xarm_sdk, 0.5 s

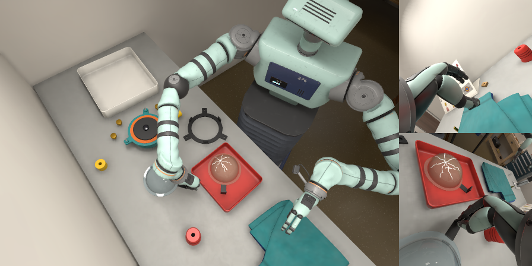R 601 -149 72, 6 -22 -97, -25 94 -23, 0, tips 13 32 104, 18 43 105, 4 44 104. L 564 200 168, 55 -5 -83, -83 7 -55, 50, tips 13 -8 104, 18 -70 106, 3 -71 105. Base. Camera 820 26 979, -41 -24 -88, -52 85 1
right.set_servo_cartesian([601.3, -148.8, 71.9, -167.0, 0.1, -165.3])
right.set_gripper_position(0)
right.move_thumb(13.1, 32.3, 103.7)
right.move_index(17.9, 43.3, 105.0)
right.move_middle(4.0, 44.2, 104.4)
left.set_servo_cartesian([563.9, 199.6, 167.7, -146.6, -0.1, -95.2])
left.set_gripper_position(530)
left.move_thumb(12.9, -7.6, 104.3)
left.move_index(17.9, -70.4, 105.5)
left.move_middle(3.4, -70.7, 104.8)
base.move(0.0, 0.0, 0.0)

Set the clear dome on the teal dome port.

right.set_servo_cartesian([601.3, -151.7, 92.6, -166.7, -0.1, -168.9])
right.move_thumb(19.9, 72.0, 75.7)
right.move_index(15.4, 16.4, 87.4)
right.move_middle(4.4, 31.1, 97.0)
left.set_servo_cartesian([563.8, 199.6, 167.9, -146.6, -0.1, -95.2])
left.set_gripper_position(532)
left.move_thumb(12.6, -7.0, 105.0)
left.move_index(17.9, -70.1, 105.5)
base.move(0.1, 0.0, 0.0)
